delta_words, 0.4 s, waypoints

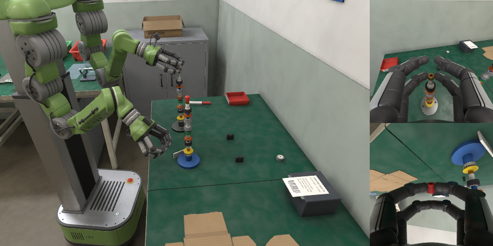R -79 553 666, 68 67 -29, 40 0 92, 7, tips 18 -12 130, 18 12 130, -18 5 129, -18 -5 130. L -33 367 992, 91 38 -17, -18 0 -98, 8, tips 19 12 147, 18 -12 147, -18 -13 147, -18 13 147. Base. Camera 678, -1 55 84, 100 2 0

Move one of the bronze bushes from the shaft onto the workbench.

R right 0 close 7t500516488i500475481m500476481r500524481 L left 4 up 9 away 23 ccw 1 close 1t500500500i500500500m500503499r500498500 B500500500
